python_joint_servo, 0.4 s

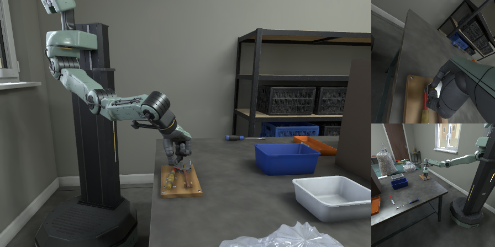R joints -61 65 34 37 -102 -104, 315 674 33, 4 14 -99, -98 18 -2, 0, tips 22 43 128, 25 67 130, 8 54 76, -13 51 68. Torso joints 415. Base. Camera 1058 903 361, -94 -26 -22, -26 96 1
arm.servo_j([-1.071, 1.142, 0.595, 0.654, -1.780, -1.817])
arm.gripper.move(0.000)
arm.move_thumb(0.022, 0.043, 0.128)
arm.move_index(0.025, 0.067, 0.130)
arm.move_middle(0.008, 0.054, 0.076)
arm.move_ring(-0.013, 0.051, 0.068)
torso.move(0.415)
base.move(0.000, 0.000, 0.000)

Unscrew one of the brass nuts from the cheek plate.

arm.servo_j([-1.065, 1.062, 0.757, 0.667, -1.772, -1.681])
arm.move_thumb(0.022, 0.042, 0.128)
arm.move_index(0.025, 0.068, 0.130)
